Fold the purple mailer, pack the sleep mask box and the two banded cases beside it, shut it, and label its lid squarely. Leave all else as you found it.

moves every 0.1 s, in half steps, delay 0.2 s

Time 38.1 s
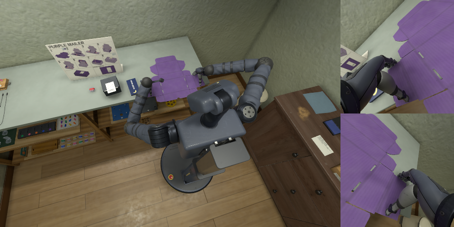C564 R563749452501600496474504597096t515488623i521606624m504606626r487607622l472604602e641667412 L466749427501600496526496403096t515512623i521394624m504394625r487393622l472396602e442738341

L499504498
Rm500498500
hold
R500502504 L499504503 B498500500
R498502510 L498504510 B495500500
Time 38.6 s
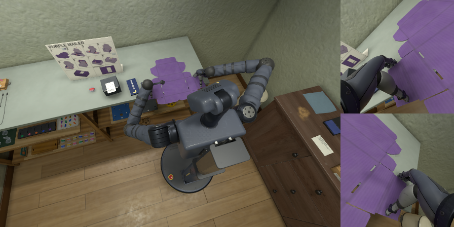C564 R564749450502600495474505596096t515488623i521606624m504606625r487607622l472604602e642667411 L467749423501600496526495404096t515512623i521394624m504394625r487393622l472396602e442739339

R496502515m500499501 L495504513 B493500500
R494502520 L493504519 B490500500
R493502523m500500501 L493504523m500501501 B488500500
R494504525 L494504525 B486500500
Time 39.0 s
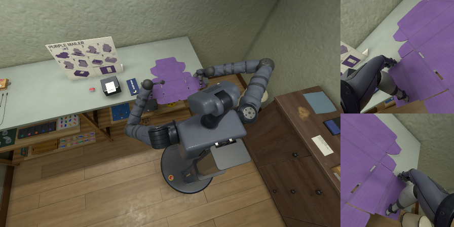C564 R564749450502600495474505596096t515488623i521606624m504605625r487607622l472604602e642667410 L467749423501600495526495404096t515512623i521394624m504394625r487393622l472396602e443739339

R493504528e482496509 L493504528 B486500500
R493504528 L492504526 B487500500
R494504525 L493504523 B488500500
R494504520 L494504520 B490500500
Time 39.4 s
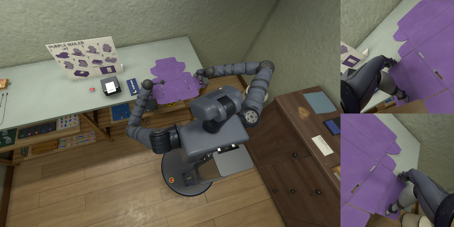C564 R564749450502600496474505596096t515488623i521606624m504606625r487607622l472604602e641667406 L467749423501600495526495404096t515512623i521394624m504394625r487393622l472396602e445737337

R496504515m500501500 L496504515 B492500500
R498504510 L498504510m500502500 B495500500
hold
L499504503
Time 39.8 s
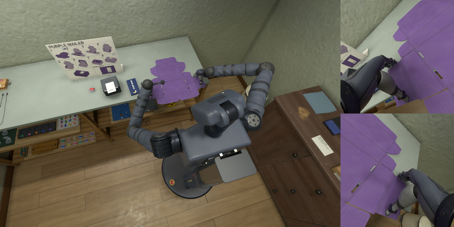C564 R564749450502600496474505596096t515488623i521606624m504606625r487607622l472604602e640667403 L467749423501600495526495404096t515512623i521394624m504393626r487393622l472396602e447736335

hold
hold
R500500500500500500500 L500500500500500500500
Rm499500500 Le481484498
